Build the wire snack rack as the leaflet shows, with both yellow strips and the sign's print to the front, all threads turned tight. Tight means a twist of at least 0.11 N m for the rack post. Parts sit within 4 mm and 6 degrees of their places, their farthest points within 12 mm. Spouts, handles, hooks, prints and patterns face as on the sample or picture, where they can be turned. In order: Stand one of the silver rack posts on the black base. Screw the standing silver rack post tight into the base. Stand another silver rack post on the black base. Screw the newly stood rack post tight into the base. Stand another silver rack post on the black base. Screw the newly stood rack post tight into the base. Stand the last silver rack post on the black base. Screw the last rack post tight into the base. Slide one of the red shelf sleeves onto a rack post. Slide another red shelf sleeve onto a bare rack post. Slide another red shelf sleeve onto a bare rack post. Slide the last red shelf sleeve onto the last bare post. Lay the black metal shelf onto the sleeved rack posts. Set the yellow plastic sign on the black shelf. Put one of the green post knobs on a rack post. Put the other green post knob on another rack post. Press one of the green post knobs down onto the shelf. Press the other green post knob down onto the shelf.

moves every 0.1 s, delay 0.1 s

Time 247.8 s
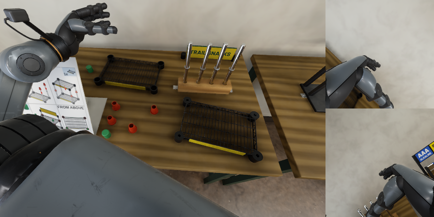C558 R601545301420516557554477581096t517487622i529606624m506607625r482607621e591612210 L463554354592505539539495408096t517513622i529394623m506393625r482393621e399597243

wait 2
Lr501511502
Lr504542495
Lr505563468
Lr504551450
Lr501523457
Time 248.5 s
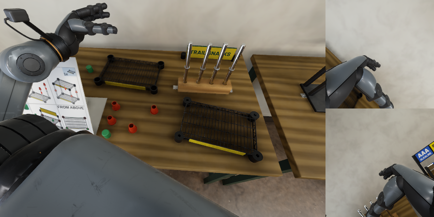C558 R601545301420516557554477581096t517487622i529606624m506607625r482607621e591612210 L463554354592505539539495408096t517513622i529394623m506393625r486438613e399597243

hold
Lr500501493
Lr500499495
R504502497498503499500
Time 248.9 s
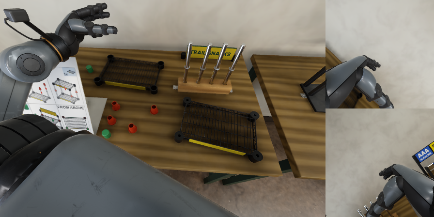C558 R601545301420516557554477581096t517487622i529606624m506607625r482607621e591612210 L463554354592505539539495408096t517513622i529394623m506393625r487461571e399597243

R509506492495508498500
R516510486491515497500
R523514480487521496500
R527516477484525496500
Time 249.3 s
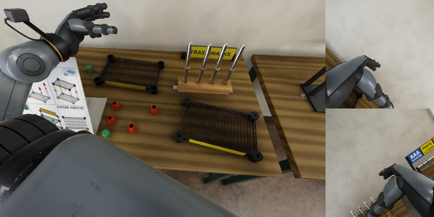C558 R607549297431525567565483574096t517487622i529606623m506607625r482607621e591610199 L463554354592505539539495408096t517513622i529394623m506393625r487460567e399597243

R529518476483527497500e502487462
R527517479483526498500e502487469
R524516482485524499500e504486475
R519513486488520500500e504487481
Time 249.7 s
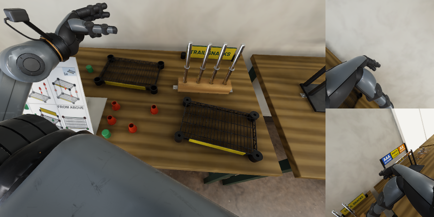C558 R618556288457544579586494550096t517487622i529606623m506607625r482607621e592606187 L463554354592505538539495408096t517513622i529394623m506393625r487460567e399597243

R513509490492513501500
R508504494495507500500
R503502498498503500500
hold
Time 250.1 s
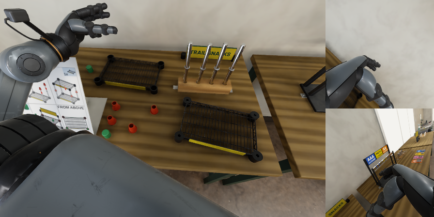C558 R625561284474554580595500531096t517487622i529606623m506607625r482607621e593602181 L463554354592505539539495408096t517513622i529394623m506393625r487460567e400597243

hold
hold
R500497500 L500497500
R500491500e501491501 L500491500e500492500
R500484500e500483500 L500484500e501483499
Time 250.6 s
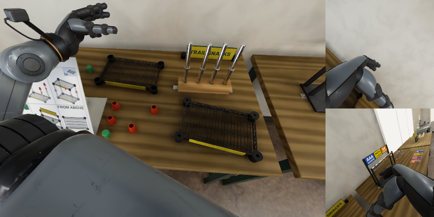C558 R625560283475554580595500530096t517487622i529606623m506607625r482607621e594601181 L463554354592505539539495408096t517513622i529394623m506393625r487460567e399597243

R500477500e501477501 L500477500e499478500
R500474500e504476502 L500474499e498477503
R500475500e503477501 L500475500e498478502
R500479500e501479500 L500478500e500479501
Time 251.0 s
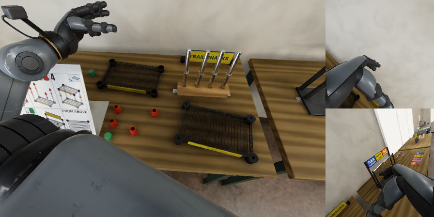C558 R625559284475554580595500530096t517487622i529606623m506607625r482607621e595601182 L463553354592505538539495408096t517513622i529394623m506393625r487460567e399596244

R500480500e500480500 L500480500e501480500
R500480500e500480500 L500481500e501480499
R500481500e499480500 L500482500e501480499
R500486500e495483498 L500485500e503481496
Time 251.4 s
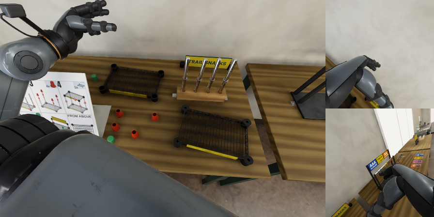C558 R625559284475554580595500530096t517487622i529606623m506607625r482607621e595600182 L463553354592505538539495408096t517513622i529394623m506393625r487460567e399595244

R500493500e495490498 L500492500e503488496
Re497497499
hold
hold
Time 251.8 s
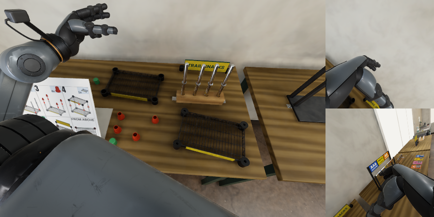C558 R625561284475554580595500530096t517487622i529606623m506607625r482607621e593602181 L463555354592505539539495408096t517513622i529394623m506393625r487460567e400597243

L500498500t500496501i500504501m500504500
Lt500490502i499509501m500510500
L500498500t500490501i499511501m500512500
Lt500488501i499512500m500512500
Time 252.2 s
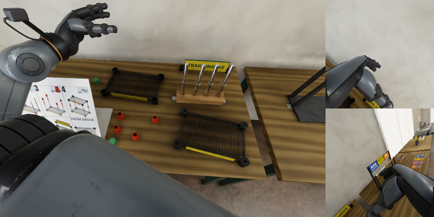C558 R625561284475554580595500530096t517487622i529606623m506607625r482607621e593602181 L463554353592505539539495408094t517508623i529399625m506398625r487460567e399597243

Lt500488500i499511500m500512500
Lt500489500i499511500m500512500
Lt500489500i499511500m500512500
Lt500488500i499511500m500512500
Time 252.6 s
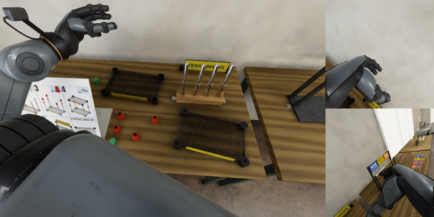C558 R625561284475554580595500530096t517487622i529606623m506607625r482607621e593602181 L463554354592505539539495408063t517494624i527414625m506414625r487460567e399596243

Lt500490500i499511500m500512500
Lt500491500i500505500m500505500
L501499500t500498500i500504500m500504500
L503496499500501497500t500497500
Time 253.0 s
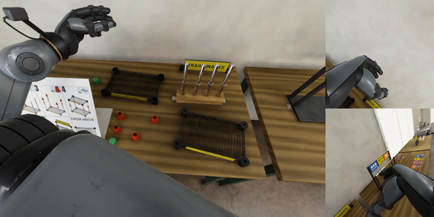C558 R625561284475554580595500530096t517487622i529606623m506607625r482607621e593602181 L463554354592505539539495408038t517481624i526427625m506427625r487460567e399596243

L507489498500503491500i500503500e499501505
L512481497500506485500t500491498i500505499m500505499r500500498e498501510
L516473496499508480500t500498500i500501500m500501500r500500499e497502515
L518466495497511474500i500499500m500499500r500500501e497502519
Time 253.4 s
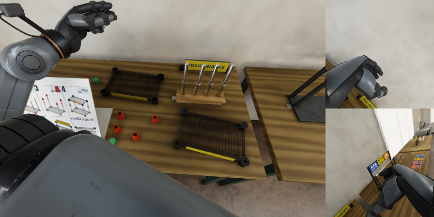C558 R625561284475554580595500530096t517487622i529606623m506607625r482607621e593602181 L466549353594493534533490406031t517477623i526430625m506430624r487460566e399597246

L518461493495514469500r500500501e497502523
L516457493493516464500e497502527
L513454494489518460500e497502531
L509455497485521457500e498500534
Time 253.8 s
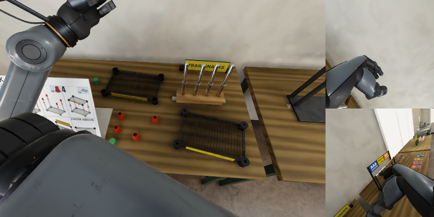C558 R625561284475554580595500530096t517487622i529606623m506607625r482607621e593602181 L473531349586453518506474404031t517477624i526429625m506429625r487460567e397597255

L506458502481524455500e499498536
L503463509476526454500e500496538
L503471517470527454500e501493540
L506482525464528455500e501490541
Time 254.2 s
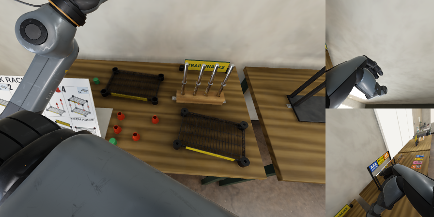C558 R625561284475554580595500530096t517487622i529606623m506607625r482607621e593602181 L474511350545412515452462421032t517477624i526429625m506429625r487460567e396596271

L511492532460528456500e502487542
L518503539456529457500e506485544
L527511543453529458500e510484547
L536518542451527461500e513481547
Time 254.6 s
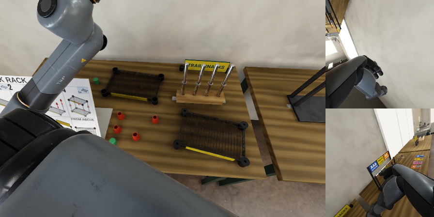C558 R625561284475554580595500530096t517487622i529606623m506607625r482607621e593602181 L477507366501419559406479473032t517477624i526429625m506429625r487460567e398591290

L544525537448524465500e515477546
L548532529447521469500e515474541
L548537521447516473500e513469537
L545539513447510477500e512466533
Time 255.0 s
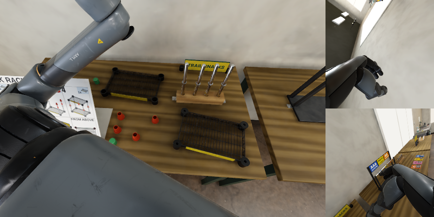C558 R625561284475554580595500530096t517487622i529606623m506607625r482607621e593602181 L496521383502483599404527507032t517477624i526429625m506429625r487460567e405583309

L539540506449504482500e513465529
L532540500451499486500e511464524
L522538495454495489500e510466519
L513534492457490491500e506466514
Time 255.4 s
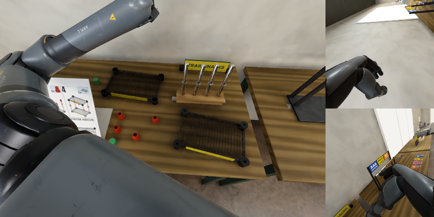C558 R625561284475554580595500530096t517487622i529606623m506607625r482607621e593602181 L516543384515561578416549477032t517477624i526429625m506429625r487460567e411565324

L506530490461487494500e506468511
L500525489466485496500e505470508
L495521489470483497500e503472505
L492516490474483499500e503476504
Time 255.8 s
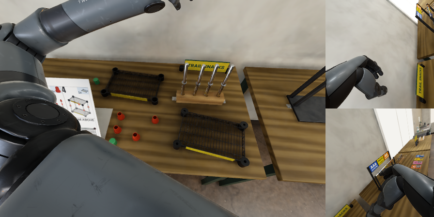C558 R625561284475554580595500530096t517487622i529606623m506607625r482607621e593602181 L518556379509591541426534442032t517477624i526429625m506429625r487460567e413555327

L491511490479484500500e503481502
L491509491483486500500e503485501
L492507493487488500500e501487500
L493504495490490501500e500489500
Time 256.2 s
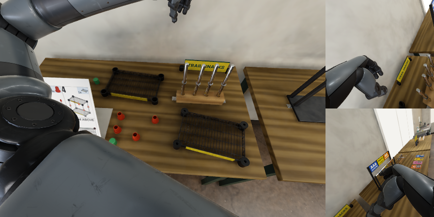C558 R625561284475554580595500530096t517487622i529606623m506607625r482607621e593602181 L514563373502600508445508417032t517477624i526429625m506429625r487460567e414545328

L495502496493493501500e501491500
L497501498e501496500
hold
L500500500500500500500
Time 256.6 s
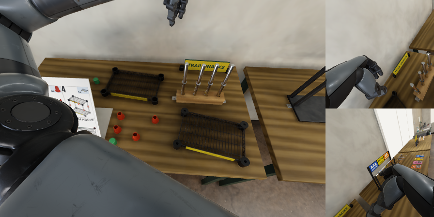C558 R625561284475554580595500530096t517487622i529606623m506607625r482607621e593602181 L512564372500600500452500412032t517477624i526429625m506429625r487460567e414543328

hold
hold
L504509497
L510519495
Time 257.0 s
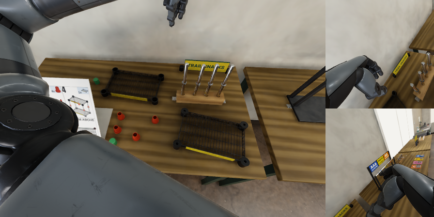C558 R625561284475554580595500530096t517487622i529606623m506607625r482607621e593602181 L512564372500600500453500412032t517477624i526429625m506429625r487460567e414543328

L516530492
L520537491
L521540490
L520537490
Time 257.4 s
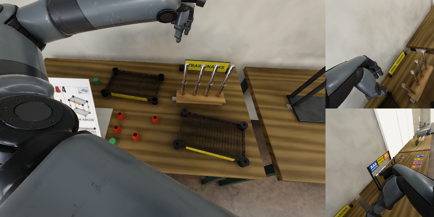C558 R625561284475554580595500530096t517487622i529606623m506607625r482607621e593602181 L520580367500600500453500412032t517477624i526429625m506429625r487460567e419551331

L515529492
L509518495
L504509498500500500500
L502504499
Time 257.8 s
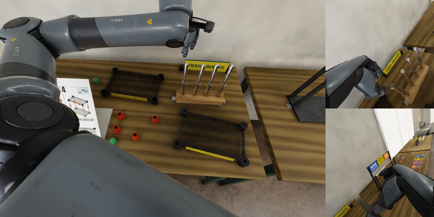C558 R625561284475554580595500530096t517487622i529606623m506607625r482607621e593602181 L524589364500600500452500412032t517477624i526429625m506429625r487460567e422556332

hold
hold
hold
L501507496
L502516493
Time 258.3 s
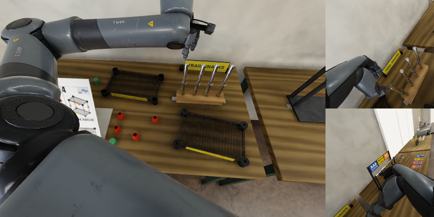C558 R625561284475554580595500530096t517487622i529606623m506607625r482607621e593602181 L525589364500600500452500412032t517477624i526429625m506429625r487460567e422556332

L502523494e500507499
L502526496e498508498
L501527498e500510498
L500527500
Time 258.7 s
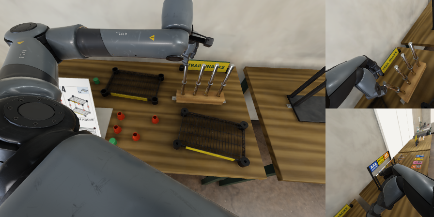C558 R625561284475554580595500530096t517487622i529606623m506607625r482607621e593602181 L526599362500600500453500412032t517477624i526429625m506429625r487460567e422561332

L500522501
L500516500
L500509500
hold
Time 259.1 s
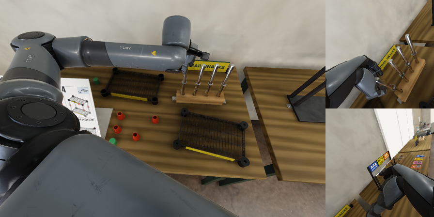C558 R625561284475554580595500530096t517487622i529606623m506607625r482607621e593602181 L526608362500600500453500412032t517477624i526429625m506429625r487460567e422564331

hold
Lt500496500i500503500m500503500
Lt500494500i500505500m500505500
Lt500494500i500505500m500505500
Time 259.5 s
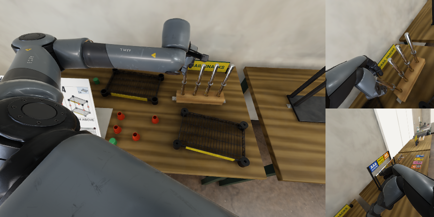C558 R625561284475554580595500530096t517487622i529606623m506607625r482607621e593602181 L526608362500600500453500412026t517474624i525432625m506432625r487460567e422564331

Lt500495500i500505500m500505500
Lt500495500i500505500m500505500
Lt500495500i500505500m500505500
Lt500495500i499505500m500505500
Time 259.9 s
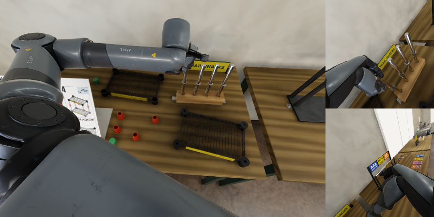C558 R625561284475554580595500530096t517487622i529606623m506607625r482607621e593602181 L526608362500600500453500412013t517468624i525438625m506438625r487460567e422564331

Lt500495500i499505500m500505500
Lt500499500i499506500m500501500
Lt500494498i500503499m500502499
Lt501484494i500506497m500507496r500500498
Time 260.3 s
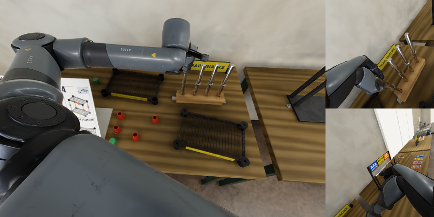C558 R625561284475554580595500530096t517487622i529606623m506607625r482607621e593602181 L526608362500600500453500412009t517467624i524442625m506440625r487460567e422564331

Lt502479492i499508496m500509496r500500497
Lt502481493r500500497
Li499509497m500509496r500500497
Lr500500497
Lr500500497
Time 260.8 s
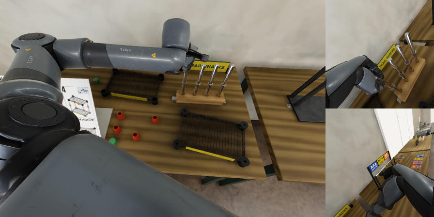C558 R625561284475554580595500530096t517487622i529606623m506607625r482607621e593602181 L526608362500600500453500412007t517464623i525442624m506440624r487460563e422564331

hold
L500498500r500500497
L500489500
L500478500
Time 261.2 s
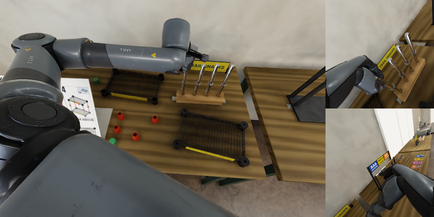C558 R625561284475554580595500530096t517487622i529606623m506607625r482607621e593602181 L526607362500600500453500412007t517464623i525442625m506440624r487460559e422563331

L499465499r500499498
L500458497500497500500t503481493i499510497m500510496
L501469487500484500500t503479492i499511496m500511495r500499499e515491509
L503486476500471500500t503476490i499512495m500512494r500498499e528501513
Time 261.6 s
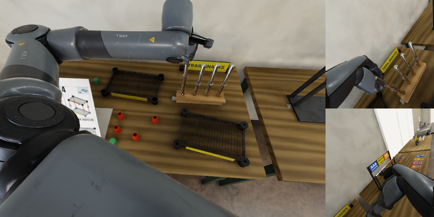C558 R625561284475554580595500530096t517487622i529606623m506607625r482607621e593602181 L526594362500600500454500411007t517464623i525442625m506440624r487459557e423559332

L504500471500465499500t504475490i499513495m500513494e535508513
L504506470500464499500i499512495e538500513
L504508472499466499500e538488512
L503507475500469500500e534472511
